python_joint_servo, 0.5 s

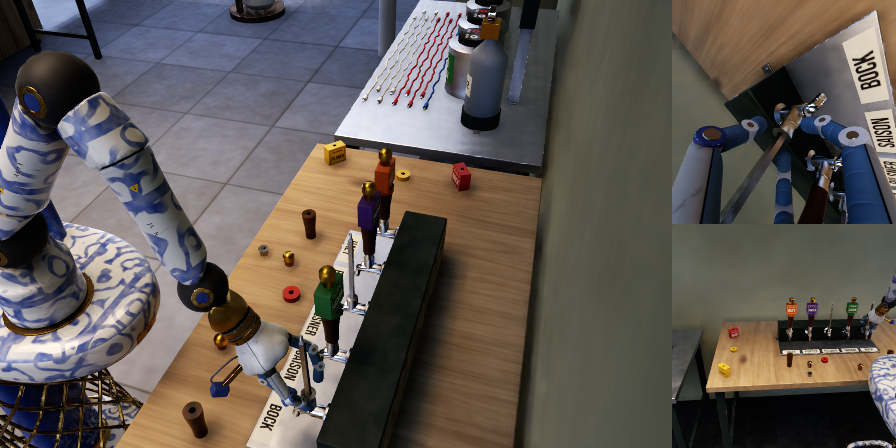R joints -11 30 -14 126 -34 -12 -83, 568 -2 139, 56 1 -83, -42 86 -28, 44, tips 0 -31 147, 26 15 147, -26 15 146. Torso joints 572. Base. Camera 816 -451 941, -28 70 -66, 94 33 -4
arm.servo_j([-0.200, 0.530, -0.244, 2.196, -0.594, -0.209, -1.454])
arm.gripper.move(0.044)
arm.move_thumb(0.000, -0.031, 0.147)
arm.move_index(0.026, 0.015, 0.147)
arm.move_middle(-0.026, 0.015, 0.146)
torso.move(0.572)
base.move(0.000, 0.000, 0.000)

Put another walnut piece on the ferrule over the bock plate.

arm.servo_j([0.416, 0.347, 0.447, 2.258, -0.562, 0.263, -1.581])
arm.gripper.move(0.054)
arm.move_thumb(0.000, -0.035, 0.147)
arm.move_index(0.030, 0.017, 0.147)
arm.move_middle(-0.031, 0.018, 0.146)
